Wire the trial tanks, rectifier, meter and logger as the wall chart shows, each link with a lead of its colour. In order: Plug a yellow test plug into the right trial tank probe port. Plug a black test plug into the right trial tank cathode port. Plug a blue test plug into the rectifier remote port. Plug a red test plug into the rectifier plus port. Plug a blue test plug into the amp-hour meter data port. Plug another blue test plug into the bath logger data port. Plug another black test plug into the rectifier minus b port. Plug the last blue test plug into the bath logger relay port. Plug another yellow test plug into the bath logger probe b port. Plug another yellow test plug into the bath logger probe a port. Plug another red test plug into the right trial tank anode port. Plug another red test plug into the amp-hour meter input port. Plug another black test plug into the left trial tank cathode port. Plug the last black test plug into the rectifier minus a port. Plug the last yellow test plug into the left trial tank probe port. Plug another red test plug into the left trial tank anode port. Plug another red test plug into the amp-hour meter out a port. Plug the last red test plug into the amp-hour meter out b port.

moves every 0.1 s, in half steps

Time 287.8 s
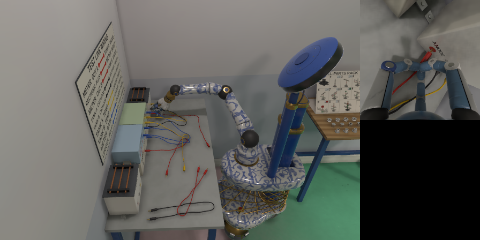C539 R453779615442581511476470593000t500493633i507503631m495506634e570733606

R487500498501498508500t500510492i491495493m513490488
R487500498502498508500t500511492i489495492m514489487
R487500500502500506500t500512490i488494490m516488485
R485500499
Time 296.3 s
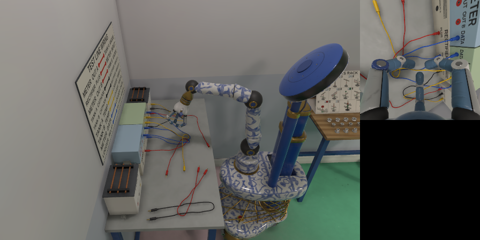C539 R487741535458589482424476560023t500481633i516510632m482510632e592695528

R480548431497446503500
R478548431497446503500
R480548431497446503500
R480548431497446503500
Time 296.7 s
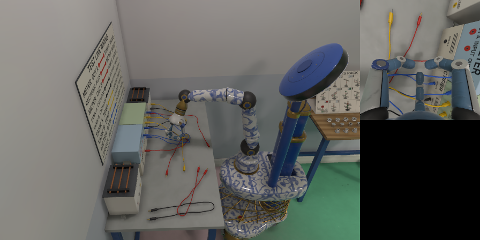C539 R483752519468588465406476524023t500481633i516510632m482510632e584696528

R483548432496446501500
R481550433496448501500
R481554433496450501500
R484560436496452501500
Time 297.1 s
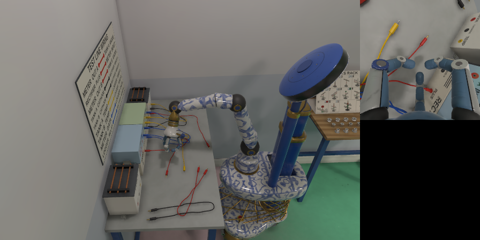C539 R479764503484587453404475486023t500481633i516510632m482510632e571700528

R485560446496462501500
R490558457496474501500
R495544470498486501500
R497526484501494502500
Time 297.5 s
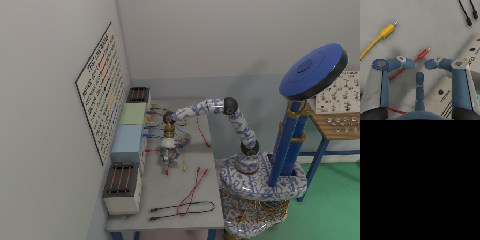C539 R477775494493586449408475470023t500481633i516510632m482510632e561704527

R498512494501498502500
hold
R500500500
hold
hold
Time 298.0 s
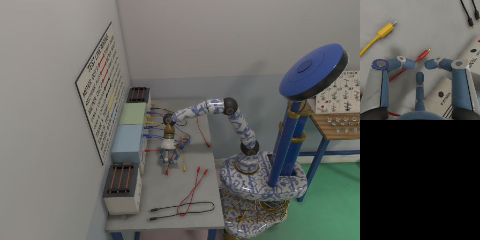C539 R477776494492586449408474469023t500481633i516510632m482510632e561704527

R502506493
R502514487500498500500
R503522482
R500526479500498500500
